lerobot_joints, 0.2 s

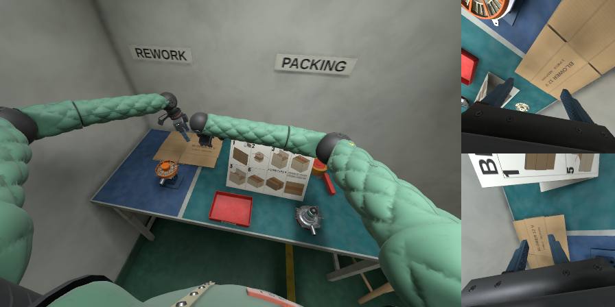R joints 69 12 -85 95 41 -91 -2, 786 165 233, 47 -6 -88, -88 10 -47, 40. L joints 81 51 -97 88 97 -65 -38, 856 315 213, 2 -27 -96, 95 30 -7, 94. Torso joints 860. Base. Head 5 46. Camera 148 13 819, 69 5 -72, 8 -100 0
{"right_j1.pos": 68.7, "right_j2.pos": 11.7, "right_j3.pos": -84.8, "right_j4.pos": 95.0, "right_j5.pos": 40.7, "right_j6.pos": -91.5, "right_j7.pos": -2.4, "right_grip.pos": 36, "left_j1.pos": 81.3, "left_j2.pos": 50.7, "left_j3.pos": -97.2, "left_j4.pos": 88.0, "left_j5.pos": 97.1, "left_j6.pos": -65.0, "left_j7.pos": -37.6, "left_grip.pos": 86, "t1.pos": 860.0, "forward.pos": 0.0, "left.pos": 0.0, "turn_left.pos": 0.0, "pan.pos": 4.7, "tilt.pos": 45.8}

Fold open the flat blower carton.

{"right_j1.pos": 65.5, "right_j2.pos": 8.7, "right_j3.pos": -85.9, "right_j4.pos": 90.1, "right_j5.pos": 37.1, "right_j6.pos": -88.6, "right_j7.pos": -2.6, "right_grip.pos": 36, "left_j1.pos": 77.8, "left_j2.pos": 47.2, "left_j3.pos": -96.0, "left_j4.pos": 79.3, "left_j5.pos": 99.9, "left_j6.pos": -64.1, "left_j7.pos": -52.3, "left_grip.pos": 86, "t1.pos": 859.2, "forward.pos": 0.0, "left.pos": 0.1, "turn_left.pos": 0.0, "pan.pos": 4.7, "tilt.pos": 45.8}
